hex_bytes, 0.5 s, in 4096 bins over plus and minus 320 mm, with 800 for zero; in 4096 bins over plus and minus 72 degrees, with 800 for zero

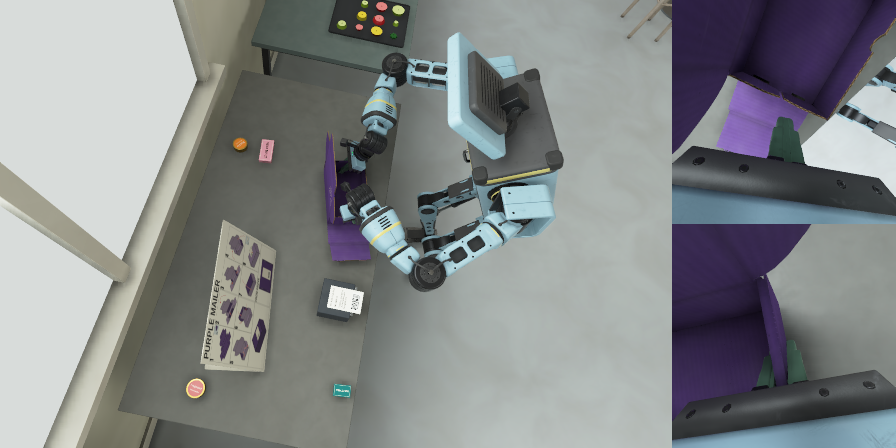R 154 1439 849, -49 87 -4, -7 1 100, 9. L 193 1361 594, 5 100 7, 95 -7 30, 0. Base. Camera 1464, 8 92 39, 100 -9 0

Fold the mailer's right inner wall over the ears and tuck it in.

7FF8D07FF800800800EEF7217D780571C8E64B8FF8800800800
